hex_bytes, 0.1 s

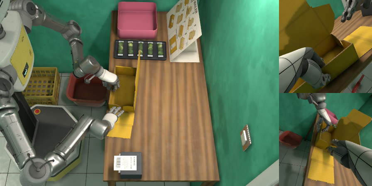R -104 1517 708, 1 100 1, 37 -2 93, 39, tips 30 105 101, 29 155 105, 5 165 110, -19 154 109. L -100 1573 973, 9 100 -2, -98 9 19, 0, tips 17 -41 133, 22 -55 134, 6 -54 134, -11 -53 130. Base. Camera 2418, 3 85 52, 100 -4 0

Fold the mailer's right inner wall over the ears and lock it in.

8406CE7E780480185A9E38008008008008008008008008007FF80E7EF800800800800800800FE8800800800800800800800800800800800800800800800
